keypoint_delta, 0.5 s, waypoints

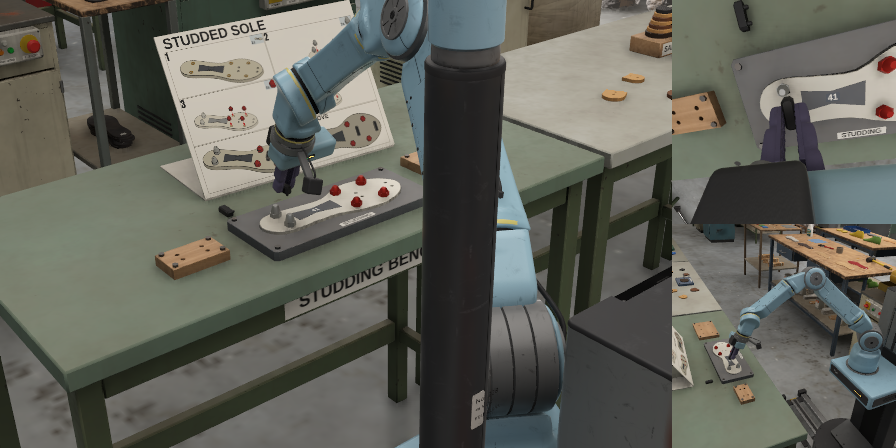R -106 639 1411, -24 92 32, 79 -1 61, 10. Base. Camera 1608, -1 45 89, 100 3 0

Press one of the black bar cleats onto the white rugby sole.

R601510574509499506492499493
